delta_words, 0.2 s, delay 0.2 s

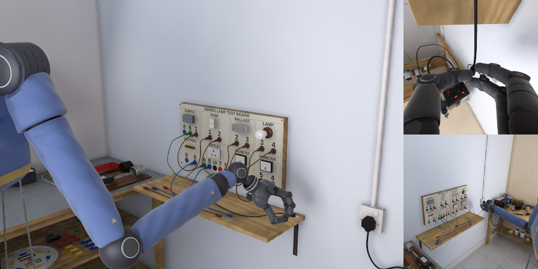R 317 664 1443, 74 66 8, 43 -57 70, 0, tips 0 -8 158, 15 17 164, -15 1 158. Base. Camera 1577, 0 24 97, 100 1 0

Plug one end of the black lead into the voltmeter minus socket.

R right 0 tipaway 0t500508495i500487492m500496498 B500500500
